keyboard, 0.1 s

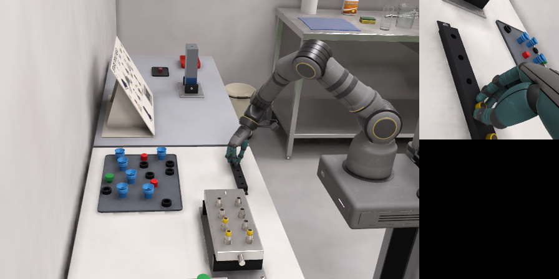R 131 782 1412, 0 100 0, -76 0 -65, 7, tips 13 29 104, 21 48 106, 5 50 105. Base. Camera 812, 2 45 89, 100 -5 0

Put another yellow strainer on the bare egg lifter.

> x7 thumb 1 3 -2 middle 0 -1 -1
